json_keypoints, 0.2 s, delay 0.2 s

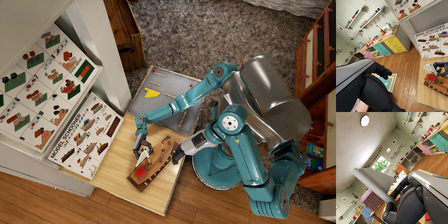R 572 -70 240, -30 95 9, 95 30 1, 2, tips 18 34 106, 18 57 108, 6 45 63. L 448 71 571, 0 0 -100, -100 0 0, 96, tips 15 12 123, 21 -106 124, 4 -106 125. Base. Camera 610 233 1273, -20 -42 -88, -90 44 0
{"right": {"points": [607.7, -184.0, 229.4, 561.7, -73.1, 240.2, 582.4, -66.7, 240.4], "thumb": [18.1, 34.2, 105.9], "index": [18.5, 57.3, 107.9], "middle": [6.3, 44.5, 62.9]}, "left": {"points": [448.7, 70.7, 690.6, 390.3, 70.5, 570.8, 506.3, 70.6, 570.4], "thumb": [15.2, 12.0, 123.1], "index": [21.2, -105.7, 124.2], "middle": [4.1, -106.2, 125.3]}, "base": [0.0, 0.0, 0.000]}

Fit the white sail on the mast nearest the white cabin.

{"right": {"points": [606.2, -185.2, 223.9, 563.5, -73.0, 233.7, 583.3, -67.4, 234.1], "thumb": [18.9, 45.2, 100.0], "index": [21.4, 45.5, 100.1], "middle": [6.3, 44.6, 62.8]}, "base": [-0.2, 0.2, 0.000]}
